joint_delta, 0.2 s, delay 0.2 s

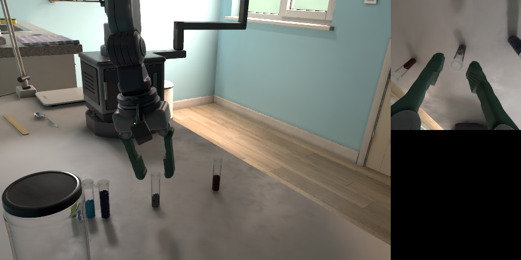R joints 23 56 96 21 33 1, 423 -133 85, 4 19 -98, -66 -73 -17, 36. Camera 868 -379 371, -74 55 -38, 58 81 4

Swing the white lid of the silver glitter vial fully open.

R499508496503495497500
